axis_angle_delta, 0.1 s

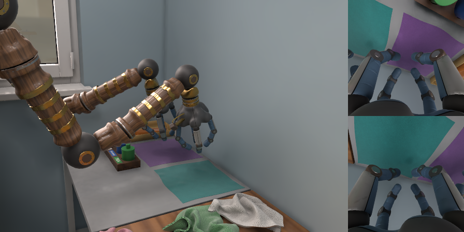R 724 -278 900, 29 4 -96, 56 81 20, 45, tips 0 -32 179, 32 0 179, 0 32 179, -32 0 179. L 697 -105 897, 26 -5 -97, -78 58 -24, 45, tips 0 32 179, 32 0 179, 0 -32 179, -32 0 179. Base. Camera -47 -1023 1341, 63 72 -30, 76 -65 3

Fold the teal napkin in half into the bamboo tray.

right position: -1.2 -2.6 -0.8; rotation: 0.09 0.22 -0.97 5.1; gripper: 4.5; thumb: 0.0 0.1 0.0; index: 0.0 0.0 0.0; middle: 0.0 0.1 0.0; ring: 0.1 0.0 0.0
left position: 0.3 -2.5 -0.8; rotation: 0.20 0.13 -0.97 5.1; gripper: 4.4; thumb: 0.0 -0.1 0.0; index: 0.0 0.0 0.0; middle: 0.0 0.0 0.0; ring: 0.0 0.0 0.0
base: 0.0 0.0 0.0
